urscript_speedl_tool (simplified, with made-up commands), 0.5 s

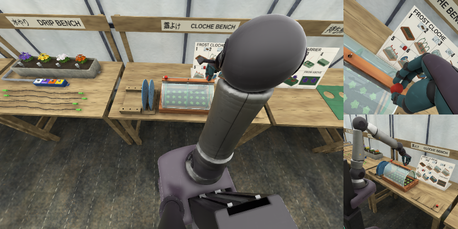R 215 513 555, 0 100 0, 4 0 100, 12, tips 15 33 124, 24 60 125, 6 60 125, -10 43 56, -22 42 51. Base. Camera 787, 0 86 51, 100 0 0

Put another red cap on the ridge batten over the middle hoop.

speedl(in_tool([0.171, 0.042, 0.030, 0.00, 0.00, 0.00]), a=5)
rq_move(255)
set_thumb([0.000, 0.000, 0.000])
set_index([0.000, 0.000, 0.000])
set_middle([0.000, 0.000, 0.000])
set_ring([0.000, 0.000, 0.000])
set_little([0.000, 0.000, 0.000])
set_base([0.000, 0.000, 0.000])
